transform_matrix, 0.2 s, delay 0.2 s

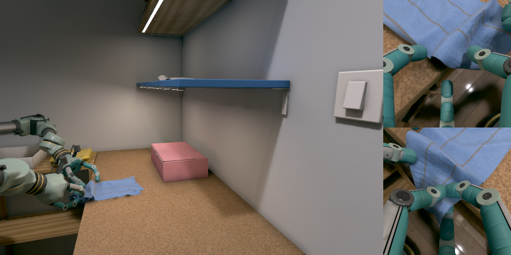R 558 -50 18, 58 58 -58, 41 -82 -41, 0, tips 0 -7 144, 7 1 143, -8 5 145. L 574 61 9, 58 -58 -57, -41 -81 41, 56, tips 0 36 147, 32 -18 147, -31 -18 147. Base. Camera 685 -880 385, 30 94 -17, 95 -31 1
right matrix: 0.707 0.408 0.578 0.558 -0.001 -0.817 0.577 -0.050 0.707 -0.409 -0.577 0.018; gripper: 0.000; thumb: 0.000 -0.007 0.144; index: 0.007 0.001 0.143; middle: -0.008 0.005 0.145
left matrix: 0.703 -0.410 0.581 0.574 0.005 -0.814 -0.580 0.061 0.711 0.411 -0.571 0.009; gripper: 0.056; thumb: 0.000 0.036 0.147; index: 0.032 -0.018 0.147; middle: -0.031 -0.018 0.147
base: 0.000 0.000 0.000

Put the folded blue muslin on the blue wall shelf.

right matrix: 0.707 0.408 0.578 0.558 -0.001 -0.816 0.577 -0.050 0.707 -0.409 -0.577 0.018; gripper: 0.015; thumb: 0.000 0.009 0.133; index: -0.016 -0.009 0.126; middle: 0.016 -0.010 0.125
left matrix: 0.704 -0.409 0.581 0.575 0.006 -0.815 -0.580 0.059 0.711 0.411 -0.571 0.007; gripper: 0.054; thumb: 0.000 0.034 0.146; index: 0.030 -0.017 0.146; middle: -0.029 -0.017 0.146
